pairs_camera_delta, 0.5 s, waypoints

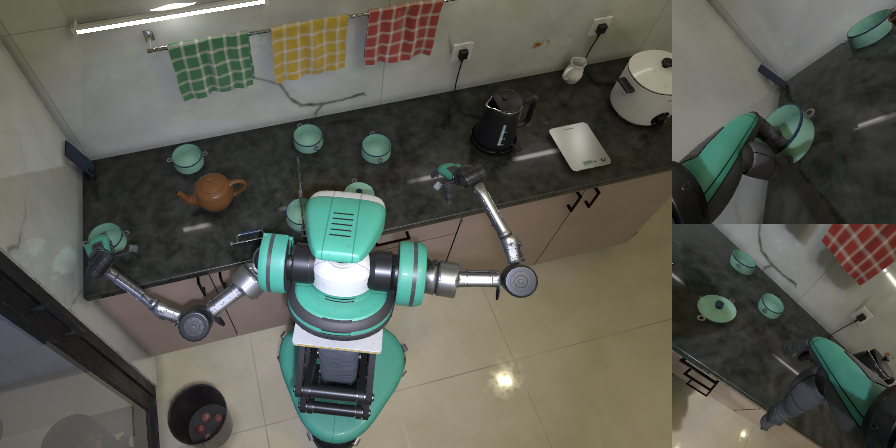R 355 -120 1794, 0 52 86, -32 -81 49, 96, tips 15 -12 123, 21 106 124, 4 106 125, -13 107 122, -28 104 102. L -755 93 1796, -11 33 94, 47 85 -25, 0, tips 15 -39 124, 23 -49 125, 5 -50 125, -10 -41 57, -22 -41 52. Base. Camera 2518, -1 -52 -85

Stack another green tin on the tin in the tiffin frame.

R: position x=+0 y=+0 z=+0 | L: position x=+1 y=-5 z=-7 rotation rx=+0.2 ry=+0.0 rz=+0.0 thumb thumb_x=+5 thumb_y=-30 thumb_z=-16 index index_x=-4 index_y=+17 index_z=-8 middle middle_x=-1 middle_y=+14 middle_z=-9 ring ring_x=-1 ring_y=-1 ring_z=-1 little little_x=+0 little_y=-1 little_z=-1 | base forward=+0 left=+0 turn_left=+0.0
